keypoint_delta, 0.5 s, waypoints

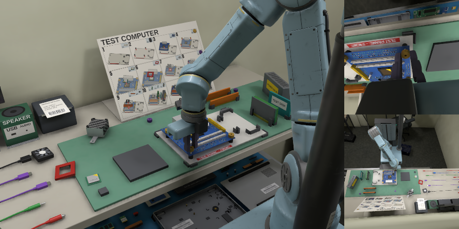R 48 564 799, 0 100 -1, -80 -1 -59, 16. Base. Camera 625, -1 50 86, 100 2 0

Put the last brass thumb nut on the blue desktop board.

R501506499492500494506500509
